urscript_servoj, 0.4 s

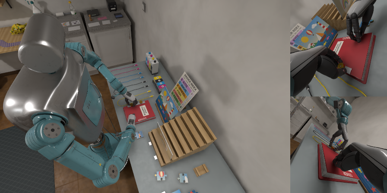R joints 41 27 -96 84 12 8 28, 322 55 37, 12 50 -86, 19 84 51, 0, tips 15 48 122, 24 52 126, 7 52 126. L joints 2 47 -48 119 5 -52 44, 314 185 44, 0 -1 -100, -94 35 0, 19, tips 21 -32 124, 23 -67 126, 5 -63 124. Torso joints 476. Base. Camera 362 -462 1020, 6 59 -80, 100 -8 1
servoj([0.7085, 0.4644, -1.6727, 1.4606, 0.2144, 0.1356, 0.4902]) # right
rq_move(255) # right
set_thumb([0.015, 0.048, 0.122]) # right
set_index([0.024, 0.052, 0.126]) # right
set_middle([0.007, 0.052, 0.126]) # right
servoj([0.0284, 0.8221, -0.8400, 2.0752, 0.0819, -0.9027, 0.7661]) # left
rq_move(205) # left
set_thumb([0.021, -0.032, 0.124]) # left
set_index([0.023, -0.067, 0.126]) # left
set_middle([0.005, -0.063, 0.124]) # left
set_torso([0.476])
set_base([0.000, 0.000, 0.0000])

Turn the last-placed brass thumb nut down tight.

servoj([0.7077, 0.4568, -1.6799, 1.4431, 0.2149, 0.1335, 0.4922]) # right
set_thumb([0.016, 0.047, 0.122]) # right
set_index([0.023, 0.048, 0.124]) # right
set_middle([0.006, 0.047, 0.124]) # right
servoj([-0.0851, 0.6150, -0.7393, 2.0946, -0.1931, -1.1996, 1.0457]) # left
rq_move(183) # left
set_thumb([0.021, -0.027, 0.124]) # left
set_index([0.023, -0.072, 0.126]) # left
set_middle([0.005, -0.069, 0.124]) # left
set_torso([0.474])
set_base([0.000, 0.000, -0.0001])
